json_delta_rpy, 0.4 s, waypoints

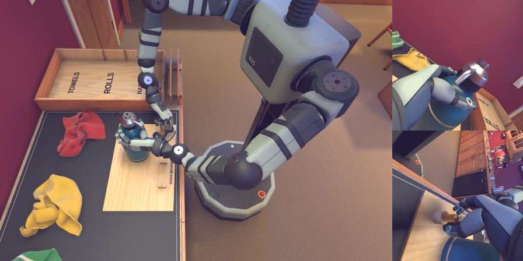R 426 -115 867, 29 19 -94, -52 85 1, 38, tips 13 14 104, 20 65 106, 5 65 106, -8 34 55. L 553 -73 991, 12 -99 -3, -99 -12 3, 66, tips 15 1 106, 19 -72 106, 5 -83 106, -9 -88 103. Base. Camera 582 439 1701, -28 -48 -83, -91 42 6

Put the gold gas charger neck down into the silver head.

{"right": {"position": {"x": 1.0, "y": 0.2, "z": -4.2}, "rotation": {"roll": 0.0, "pitch": -0.1, "yaw": 0.0}, "grip": 0.31, "thumb": {"thumb_x": 0.5, "thumb_y": 10.0, "thumb_z": -1.3}, "index": {"index_x": -0.5, "index_y": -6.4, "index_z": -1.0}, "middle": {"middle_x": 0.0, "middle_y": -5.5, "middle_z": -1.5}, "ring": {"ring_x": 0.0, "ring_y": 0.0, "ring_z": 0.9}}, "left": {"position": {"x": -0.6, "y": -0.3, "z": -7.3}, "rotation": {"roll": 0.4, "pitch": 0.4, "yaw": 0.1}, "grip": 0.63, "thumb": {"thumb_x": -7.1, "thumb_y": -15.5, "thumb_z": 0.9}, "index": {"index_x": -0.2, "index_y": 0.9, "index_z": 0.0}, "middle": {"middle_x": -0.6, "middle_y": 11.0, "middle_z": 0.0}, "ring": {"ring_x": -0.9, "ring_y": 6.1, "ring_z": 1.3}}, "base": {"forward": -0.1, "left": 0.0, "turn_left": 0.0}}
